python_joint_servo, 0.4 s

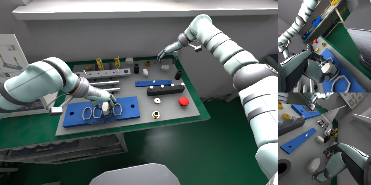R joints 80 53 -47 53 138 -97 -38, 649 -252 70, 0 0 -100, 15 99 0, 64, tips 13 1 104, 20 78 105, 5 78 105. L joints 64 54 -41 124 112 -85 9, 412 68 72, 0 0 -100, 0 100 0, 21, tips 14 -22 104, 20 -55 106, 5 -56 105. Torso joints 155. Base. Head -9 41. Camera 202 -14 455, 56 -12 -82, -16 -99 4
right.servo_j([1.391, 0.916, -0.820, 0.933, 2.400, -1.700, -0.671])
right.gripper.move(0.064)
right.move_thumb(0.013, 0.001, 0.104)
right.move_index(0.020, 0.078, 0.105)
right.move_middle(0.005, 0.078, 0.105)
left.servo_j([1.108, 0.945, -0.720, 2.166, 1.961, -1.485, 0.164])
left.gripper.move(0.021)
left.move_thumb(0.014, -0.022, 0.104)
left.move_index(0.020, -0.055, 0.106)
left.move_middle(0.005, -0.056, 0.105)
torso.move(0.155)
base.move(0.000, 0.000, 0.000)
head.move(-0.161, 0.715)

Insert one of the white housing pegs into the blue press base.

left.servo_j([1.105, 0.937, -0.738, 2.158, 1.939, -1.483, 0.188])
left.gripper.move(0.006)
left.move_thumb(0.015, -0.036, 0.101)
left.move_index(0.019, -0.047, 0.104)
left.move_middle(0.005, -0.050, 0.103)
